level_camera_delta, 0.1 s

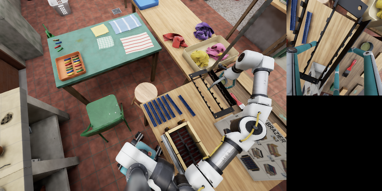R 543 779 422, 1 100 0, 93 -1 36, 89, tips 0 -72 199, 28 29 198, -27 29 199. Base. Camera 973, -1 91 41, 100 1 0

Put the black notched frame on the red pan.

R500497499499500501485t500556494i491461494m511461492 B498501499
